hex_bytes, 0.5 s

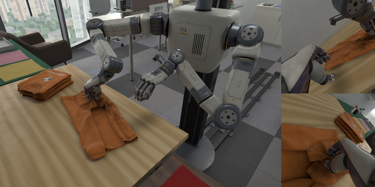R -234 562 799, -2 100 0, -99 -2 16, 3, tips 16 43 121, 20 60 124, 4 61 124, -12 59 122, -28 61 110. L 7 480 706, -33 91 -26, 71 42 56, 44, tips 14 -17 124, 21 -76 125, 4 -76 125, -13 -77 122, -28 -78 109. Base. Camera 1387, 0 55 84, 100 0 0

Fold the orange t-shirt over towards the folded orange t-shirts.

827855801800800800FEE8068127F98067E67FB7FE7DD7F68007F28018007D18008008008008008008008B0800800800800800800800800800800800800800800800800800800
